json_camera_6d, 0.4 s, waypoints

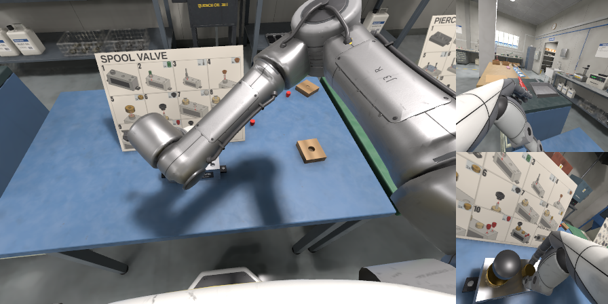R -97 14 602, -1 59 81, 44 -72 54, 12, tips 15 29 135, 17 67 135, 7 47 69, -11 45 61. L -545 -45 336, -14 -21 97, 98 8 16, 104, tips 9 10 133, 25 -112 135, 6 -113 135, -11 -113 131. Base. Head -6 54. Camera 578, 0 -59 -81
{"right": {"position": [-0.097, 0.014, 0.602], "rotation": [-0.896, -0.365, 0.254, 0.444, -0.718, 0.535], "gripper": 0.012, "thumb": [0.015, 0.029, 0.135], "index": [0.017, 0.067, 0.135], "middle": [0.007, 0.047, 0.069], "ring": [-0.011, 0.045, 0.061]}, "left": {"position": [-0.545, -0.045, 0.336], "rotation": [0.112, -0.974, -0.199, 0.984, 0.080, 0.161], "gripper": 0.104, "thumb": [0.009, 0.010, 0.133], "index": [0.025, -0.112, 0.135], "middle": [0.006, -0.113, 0.135], "ring": [-0.011, -0.113, 0.131]}, "base": [0.000, 0.000, 0.000], "head": [-0.100, 0.942]}

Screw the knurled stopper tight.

{"right": {"position": [-0.097, 0.014, 0.602], "rotation": [-0.849, -0.430, 0.307, 0.528, -0.687, 0.498], "gripper": 0.000, "thumb": [0.017, 0.047, 0.130], "index": [0.019, 0.054, 0.131], "middle": [0.007, 0.048, 0.067], "ring": [-0.011, 0.046, 0.060]}, "left": {"position": [-0.545, -0.044, 0.336], "rotation": [0.114, -0.973, -0.200, 0.983, 0.081, 0.162], "gripper": 0.104, "thumb": [0.009, 0.010, 0.133], "index": [0.025, -0.112, 0.135], "middle": [0.006, -0.113, 0.135], "ring": [-0.011, -0.113, 0.131]}, "base": [0.000, 0.000, 0.000], "head": [-0.097, 0.941]}
